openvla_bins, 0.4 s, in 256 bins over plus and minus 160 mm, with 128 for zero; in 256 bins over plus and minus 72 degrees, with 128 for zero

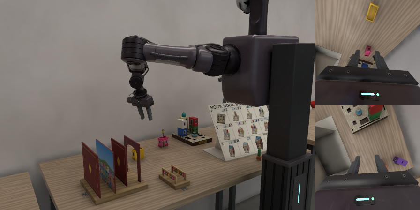R 437 -1 1660, -28 95 11, -22 -18 96, 42. L -58 64 1352, 21 88 42, -79 -10 60, 42. Base. Camera 532, -2 -98 -19

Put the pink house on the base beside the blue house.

128 128 128 128 128 128 98 129 128 128 128 128 128 98 153 63 128
